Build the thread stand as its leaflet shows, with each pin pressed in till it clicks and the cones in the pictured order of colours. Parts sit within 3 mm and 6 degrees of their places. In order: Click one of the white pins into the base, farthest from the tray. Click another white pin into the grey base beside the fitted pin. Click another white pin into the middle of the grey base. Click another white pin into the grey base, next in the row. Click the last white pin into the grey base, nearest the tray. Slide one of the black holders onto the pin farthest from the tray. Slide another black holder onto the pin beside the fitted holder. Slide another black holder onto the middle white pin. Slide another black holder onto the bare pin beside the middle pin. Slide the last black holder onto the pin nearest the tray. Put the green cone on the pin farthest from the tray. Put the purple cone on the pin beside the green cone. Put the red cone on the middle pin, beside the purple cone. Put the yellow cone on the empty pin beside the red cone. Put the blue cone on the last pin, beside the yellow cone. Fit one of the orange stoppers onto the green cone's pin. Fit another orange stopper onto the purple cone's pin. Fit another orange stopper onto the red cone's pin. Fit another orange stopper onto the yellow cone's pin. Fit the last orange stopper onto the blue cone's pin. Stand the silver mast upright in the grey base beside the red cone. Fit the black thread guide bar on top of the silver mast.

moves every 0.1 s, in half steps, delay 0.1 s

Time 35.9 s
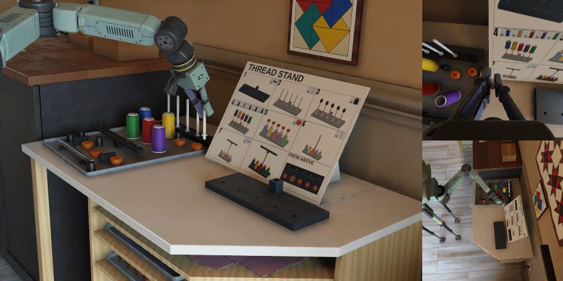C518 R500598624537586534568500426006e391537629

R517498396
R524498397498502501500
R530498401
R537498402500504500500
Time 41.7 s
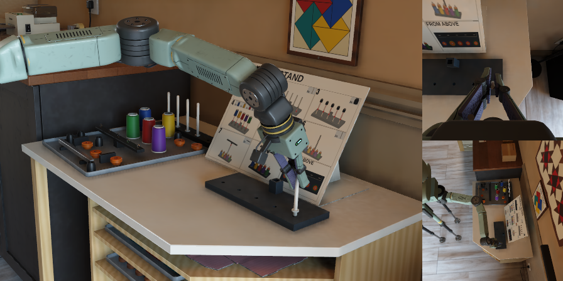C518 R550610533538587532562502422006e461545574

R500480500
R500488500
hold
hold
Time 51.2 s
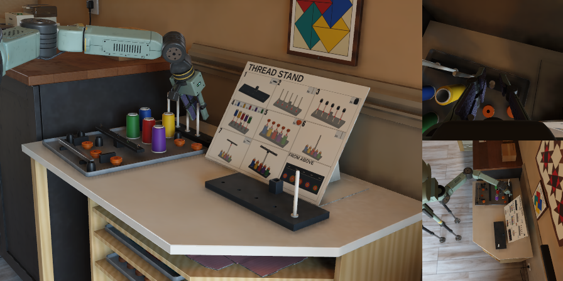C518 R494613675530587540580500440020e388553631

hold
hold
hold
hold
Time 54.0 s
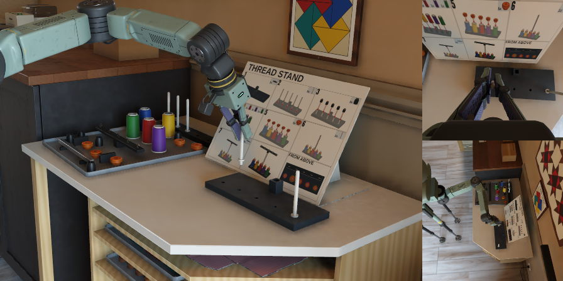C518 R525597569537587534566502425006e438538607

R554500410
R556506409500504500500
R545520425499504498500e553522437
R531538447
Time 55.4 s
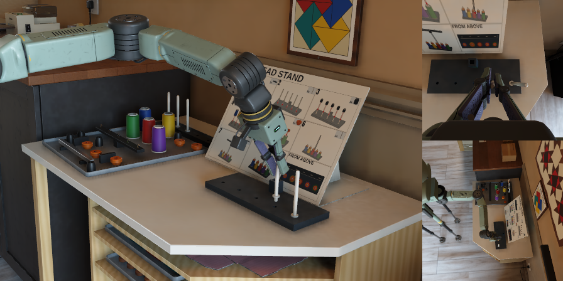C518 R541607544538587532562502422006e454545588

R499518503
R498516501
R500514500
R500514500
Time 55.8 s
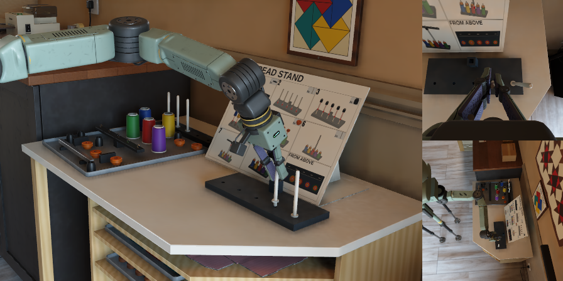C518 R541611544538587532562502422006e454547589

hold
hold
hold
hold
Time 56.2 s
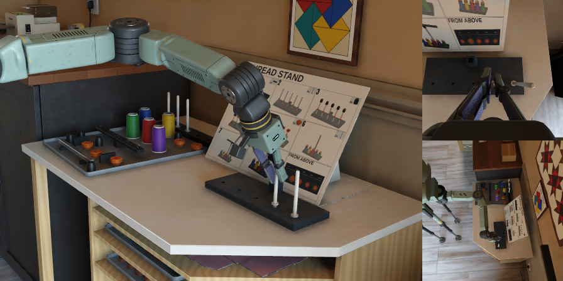C518 R541612544538587532562502422006e454547589

hold
R501512502
R500518500
R500522500
R501524502
R501522502
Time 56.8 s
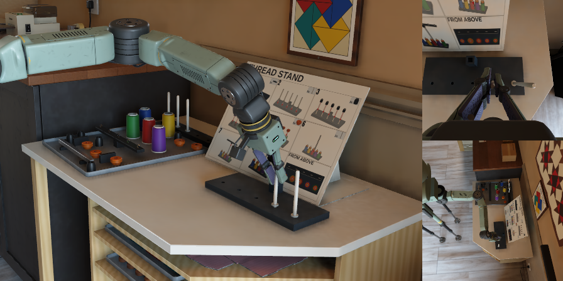C518 R541613544539586532562502422006e455548589

R501516502
R501508502
R501500502
R500498500
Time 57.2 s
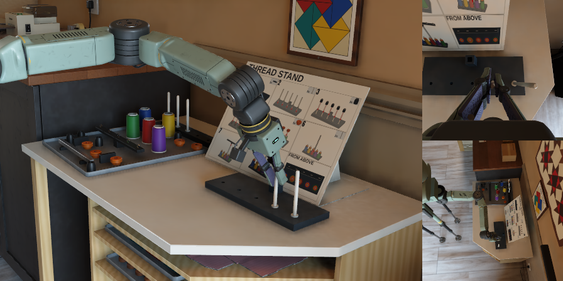C518 R541613544538587532562502422006e454548589

R500498500
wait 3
R500498500500500500524
hold
hold
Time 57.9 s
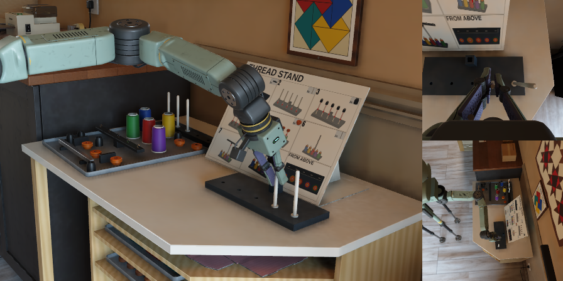C518 R541613544538587532562502422013e454548589

hold
hold
hold
R500488500
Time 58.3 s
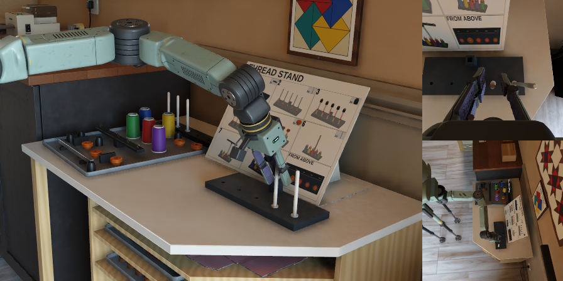C518 R541613544538587532562502422030e454548589

R500466500
R499438503
R499414507500498500500
R495400513e489456505
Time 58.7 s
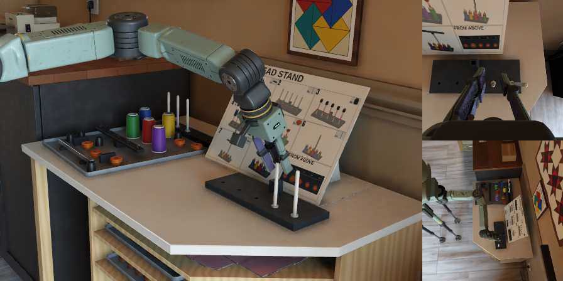C518 R540600545538587532562501422030e453541589

R491398519500496500500e484458509
R488404532500494500500
R485408544500494500500
R480422559501494502500
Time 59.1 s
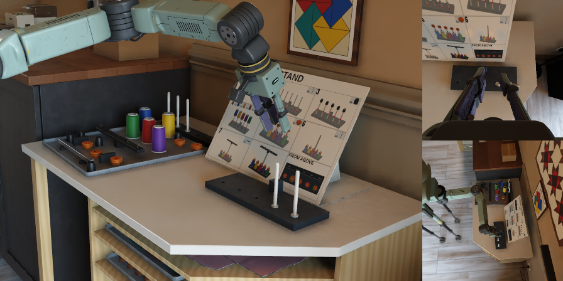C518 R538579552537587533565501424030e448531592

R473442571501494502500
R469468582500494500500
R465486594502492499500
R464504597500492500500
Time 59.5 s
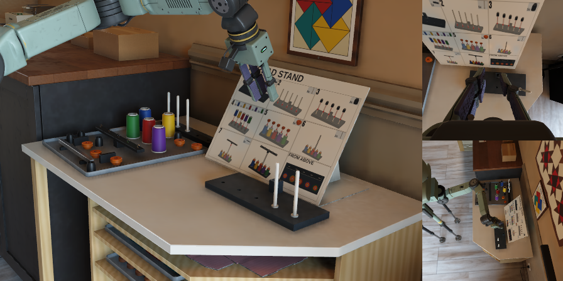C518 R531570569536586535569501427030e438527602

R463512600500492500500e442512557
R463514600500492500500e442516552
R463514598500492500500e443512545
R463514598500492500500e440510542
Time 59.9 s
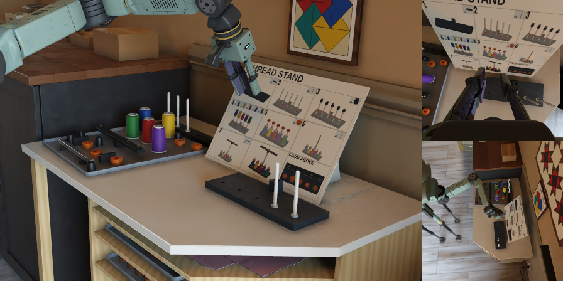C518 R523573591534586537573501432030e424529614

R462516602500494500500e439514540
R463516600500494500500e443514534
R464514597500492500500e445512529
R463514598500492500500e446514526
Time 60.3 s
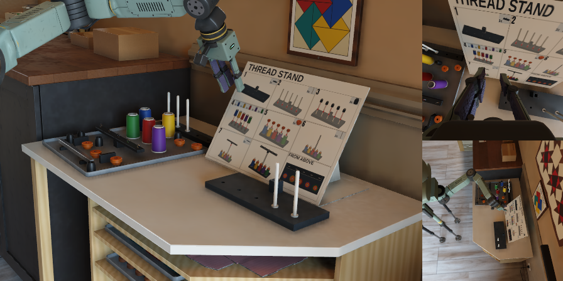C518 R514576613532587539576501435030e411532622

R463514598500492500500
R464514597500492500500
R463514600500492500500
R462514596500494500500
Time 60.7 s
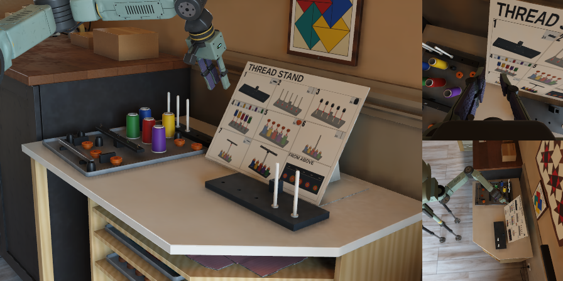C518 R506579635530587540580500440030e399535627

R463514598502494499500
R464514597502492499500
R463514598500492500500e469520509
R461514599500494500500
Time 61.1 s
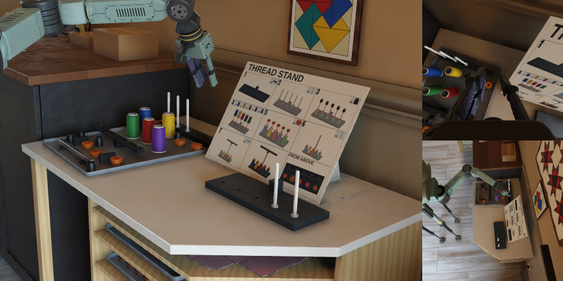C518 R498582657528587542583500444030e391539629

R462516600500494500500
R464516597502494499500
R465522592
R472532578
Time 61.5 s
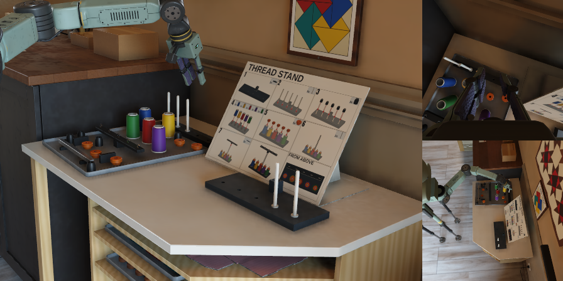C518 R489586678526587543585500447030e386542630

R478542558500498500500
R488544532
R495538513
R499524503
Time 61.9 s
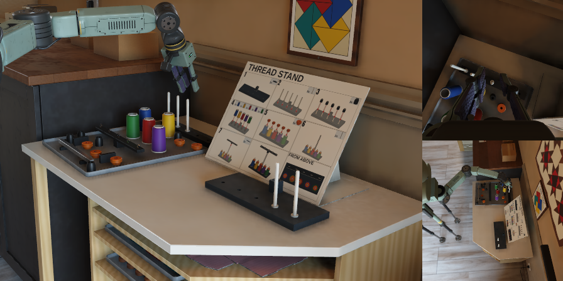C518 R486595687526587543585500448030e385547631

R500512500
hold
hold
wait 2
R500514500
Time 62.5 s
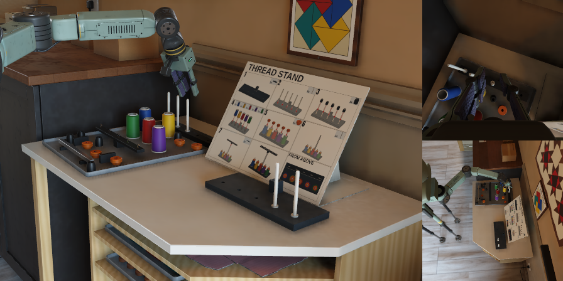C518 R486597687526587543585500448030e385548631

R500530500
R500540500
R502542499
R500540500e498528501
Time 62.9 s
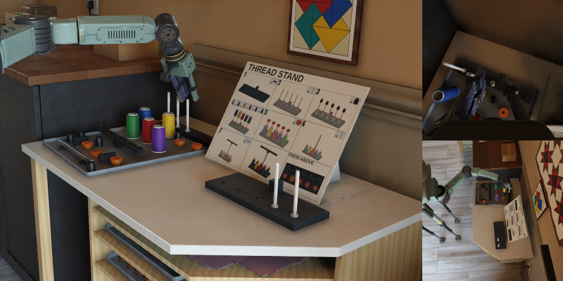C518 R486604687526587543585500448030e385552631

R500538500
R499534498
R500524500
R500514500
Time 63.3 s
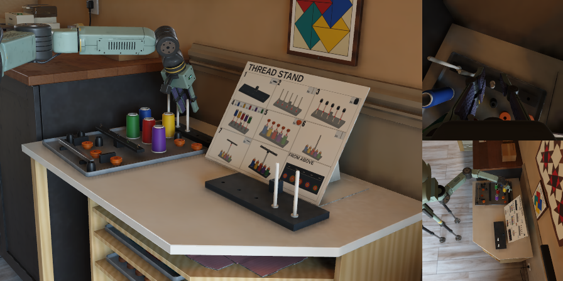C518 R486611687526587543585500448030e385556631

hold
hold
hold
hold
R500500500500500500470
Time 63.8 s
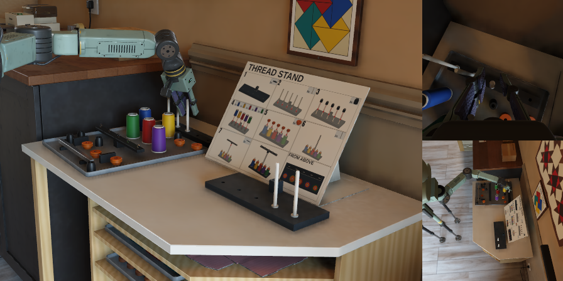C518 R486613687526587543585500448030e385556631

hold
hold
hold
hold
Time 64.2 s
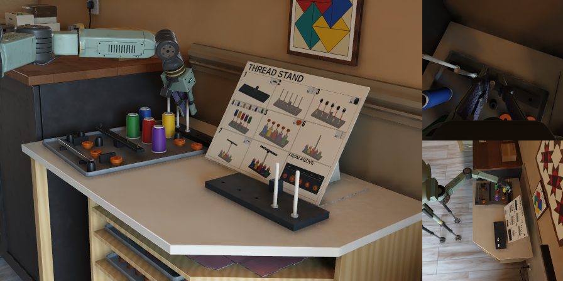C518 R486613687526587543585500448007e385556631

hold
hold
hold
R500488500
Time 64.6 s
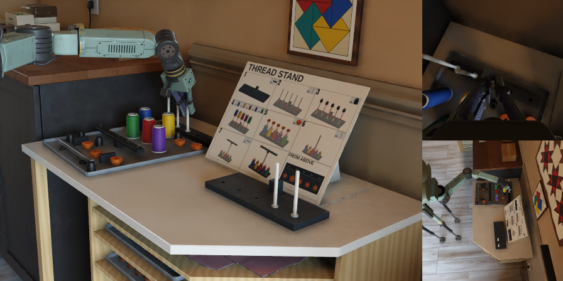C518 R486613687526587543585501448006e385556631

R500468500
R502452490
R506446473
R509452448500502500500
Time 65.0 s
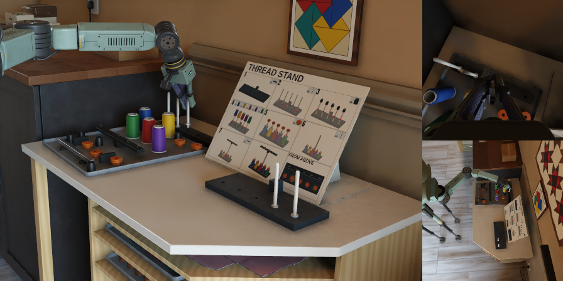C518 R487603684526586543585500448006e384552631

R514468419500504500500
R518484402500504500500
R519494395501506502500e502492499
R520498393499508503500e506496499
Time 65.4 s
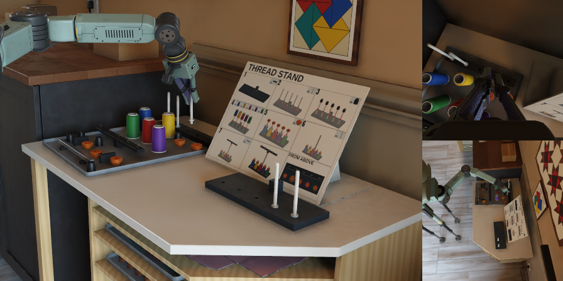C518 R490599664528586543583501445006e383548631

R520498393498510501500e513496499
R521498390498510501500
R521498394498508501500
R522498396498508501500
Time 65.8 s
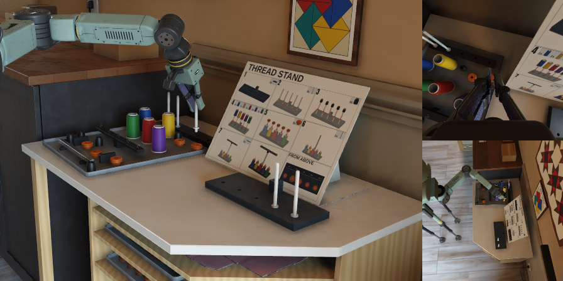C518 R495598640530586541579501439006e387546631

R523498394501510502500
R526498396501510502500
R529498397498510501500e554500489
R532498396498510501500e562504486
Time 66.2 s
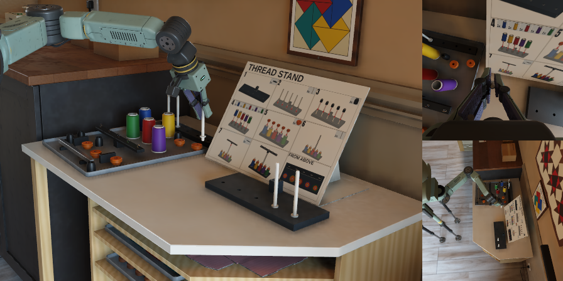C518 R501597617533586538575501434006e397544629

R538498398500510500500
R540496399500510500500
R541496401500508500500
R544498403500508500500
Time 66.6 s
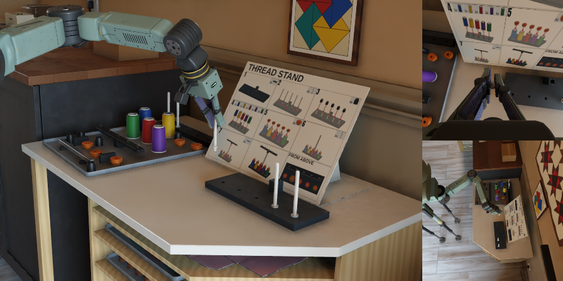C518 R509597594535586536570502429006e414543623

R549498404500510500500
R552496405500510500500e580506453
R554496406500510500500
R555502408500508500500
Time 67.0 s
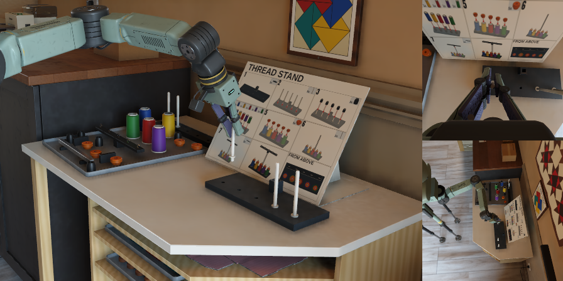C518 R521596573537587534565502424006e431543613

R554506410499506498500
R544518428499504498500
R532538449
R518546472
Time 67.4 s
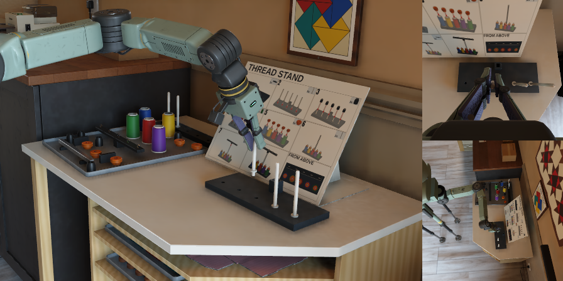C518 R531600557538587533563502422006e444544601

R508542488
R500526500
R498510501
R500502500
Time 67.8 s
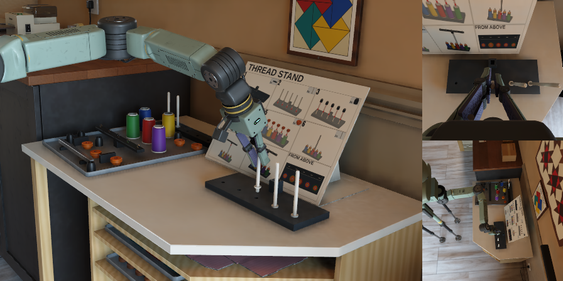C518 R532607556538586533562502422006e445547601

hold
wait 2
R498506501
R498514501
R500518500
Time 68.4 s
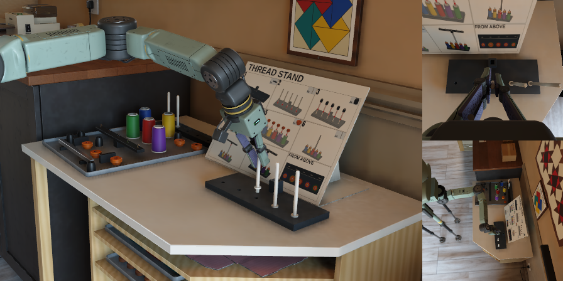C518 R531608556538586533562502422006e445548601

R500518500
R500516500
R500514500
R500510500
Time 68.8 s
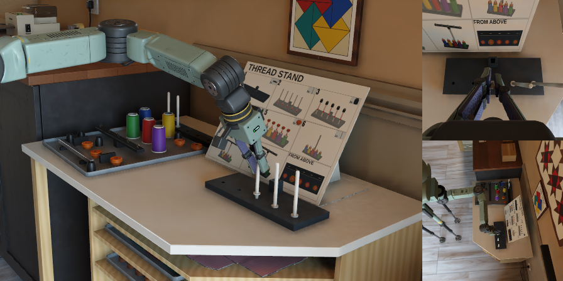C518 R531611556538586533562502422006e446549601

hold
hold
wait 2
R500510500
R500516500e502514499
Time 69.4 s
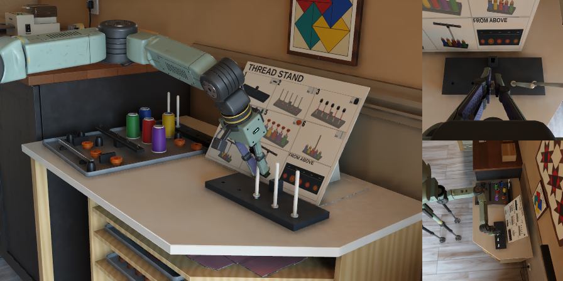C518 R531612556538586533562502422006e446550601

R500520500e502516499
R500524500e502516499
hold
hold
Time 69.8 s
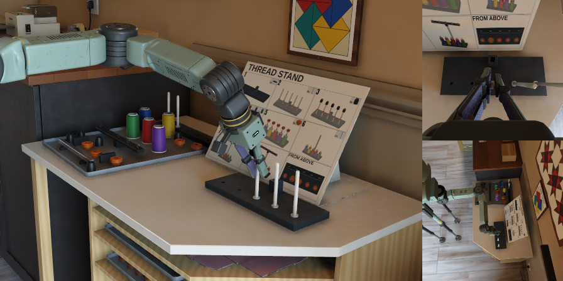C518 R531613556538586533563502422006e446552601

R500506500
R500500500
R500498500
hold
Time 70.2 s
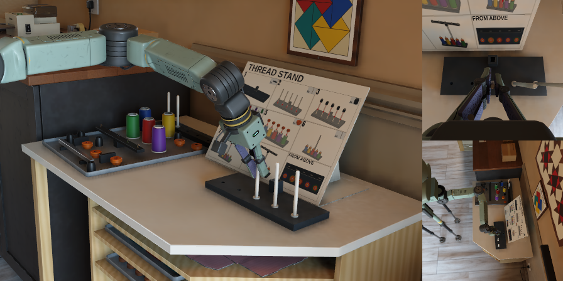C518 R531613556538586533562502422006e446551601

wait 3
R500498500500500500524
hold
hold
R500500500
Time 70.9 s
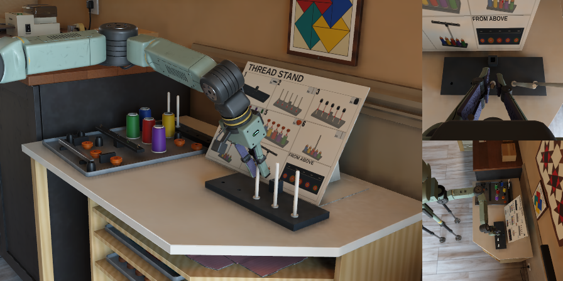C518 R531613556538586533562502422019e446551601

hold
hold
R500488500
R500464500
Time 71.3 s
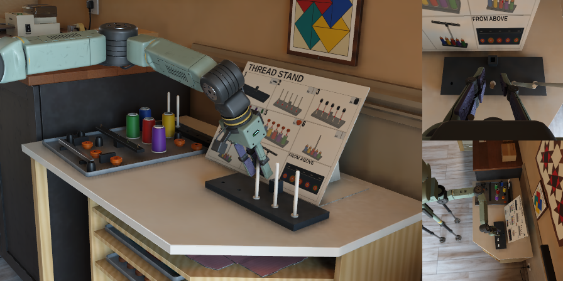C518 R531612556538586533562502422030e446551601

R499438503
R498416505500498500500
R497402512500496500500
R494396520500494500500e486452504
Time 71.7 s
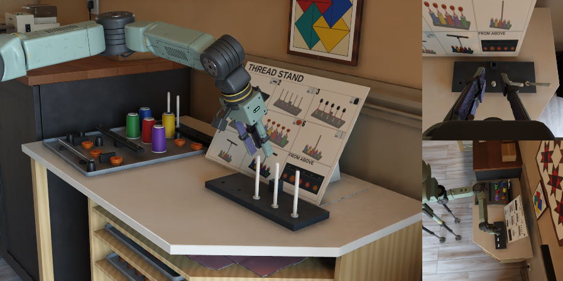C518 R531594557538586533563502423030e444541601

R488404532500492500500e482458508
R485408544500490500500e475458513
R479424560500488500500
R475444571500488500500
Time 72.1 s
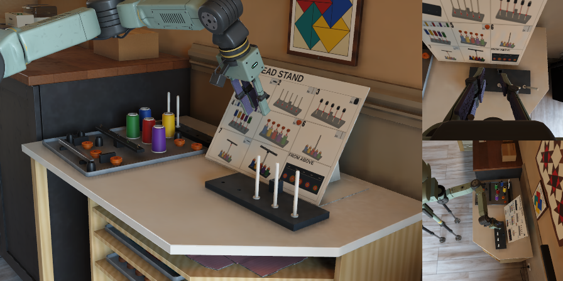C518 R527574567536586535569501428030e438532605

R471468581501488502500
R466488592501488502500
R465502599500488500500
R463510600500488500500e441514544
